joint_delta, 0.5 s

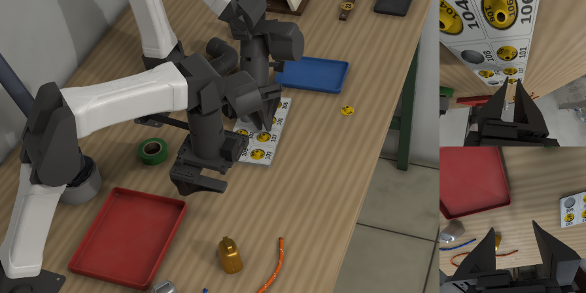R joints 50 30 70 81 87 50, 269 9 107, -5 1 -100, 1 100 1, 75. L joints 3 -6 131 46 58 -95, 325 234 37, 10 -53 -84, 97 -13 20, 18. Camera 763 -757 1083, -34 62 -71, 92 37 -12

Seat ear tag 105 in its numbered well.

L432566405529502518507
